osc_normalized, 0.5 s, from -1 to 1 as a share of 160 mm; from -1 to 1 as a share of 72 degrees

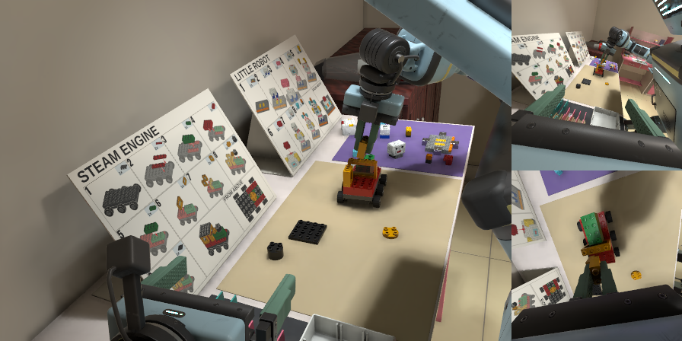R 480 -283 139, 18 -1 -98, -98 -10 -18, 15. L 415 306 266, 18 -96 -23, -98 -19 0, 110. Base. Camera 182 586 577, 49 -73 -47, -85 -51 -10

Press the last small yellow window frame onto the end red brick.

[-0.111, 0.094, -0.265, 0.001, 0.119, 0.041, 1.00, 0.000, 0.000, 0.000, 0.000, 0.000, 0.000, -1.00, 0.000, 0.000, 0.000]
